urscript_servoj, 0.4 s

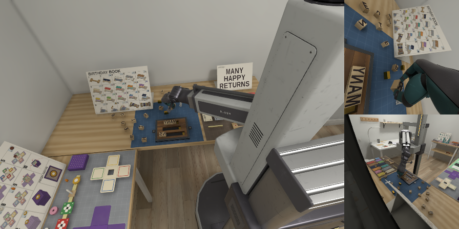R joints -42 77 16 -27 -41 7, 531 354 89, 24 -28 -93, 75 67 0, 5, tips 15 28 122, 16 66 123, 7 32 71, -8 28 65, -17 31 57. Torso joints 692. Base. Camera -271 419 848, 69 -6 -72, -17 -98 -8
servoj([-0.7323, 1.3445, 0.016, -0.4640, -0.7210, 0.1295])
rq_move(240)
set_thumb([0.015, 0.028, 0.122])
set_index([0.016, 0.066, 0.123])
set_middle([0.007, 0.032, 0.071])
set_ring([-0.008, 0.028, 0.065])
set_little([-0.017, 0.031, 0.057])
set_torso([0.692])
set_base([0.000, 0.000, 0.0000])

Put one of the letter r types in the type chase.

servoj([-1.0294, 1.3303, 0.031, -0.7538, -1.2213, 0.9445])
rq_move(255)
set_thumb([0.017, 0.047, 0.116])
set_index([0.018, 0.046, 0.118])
set_ring([-0.008, 0.028, 0.064])
set_little([-0.016, 0.031, 0.057])
set_base([0.000, 0.000, 0.0001])
